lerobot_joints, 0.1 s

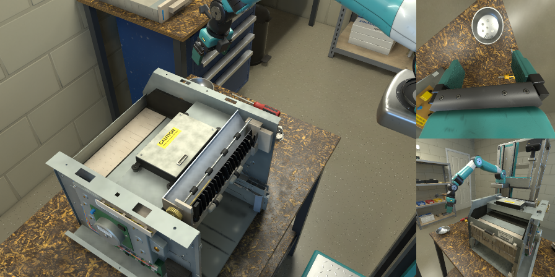R joints 10 69 69 0 24 9, 852 -211 211, 30 -6 -95, -32 -95 -5, 94. Torso joints 904. Camera 278 664 941, 38 -57 -73, -83 -55 0
{"j1.pos": 10.0, "j2.pos": 68.7, "j3.pos": 69.4, "j4.pos": 0.2, "j5.pos": 23.8, "j6.pos": 9.1, "grip.pos": 100, "t1.pos": 903.6}

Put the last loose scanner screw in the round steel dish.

{"done": true}
